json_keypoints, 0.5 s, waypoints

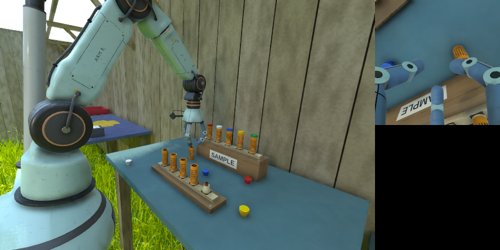R 438 19 105, -1 -1 -100, 90 44 -1, 38, tips 0 -27 147, 23 14 147, -24 13 147. Base. Camera -57 -517 346, 64 74 -22, 76 -65 2
{"arm": {"points": [439.1, 19.9, 225.2, 411.9, 5.6, 105.6, 464.2, 31.4, 104.8], "thumb": [0.0, -27.2, 146.9], "index": [23.3, 13.6, 146.7], "middle": [-23.9, 13.4, 146.6]}, "base": [0.0, 0.0, 0.000]}

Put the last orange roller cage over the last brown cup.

{"arm": {"points": [467.3, 52.9, 201.1, 439.3, 42.7, 81.3, 494.7, 61.2, 81.0], "thumb": [0.0, -27.0, 146.0], "index": [23.2, 13.6, 146.7], "middle": [-23.8, 13.2, 146.7]}}
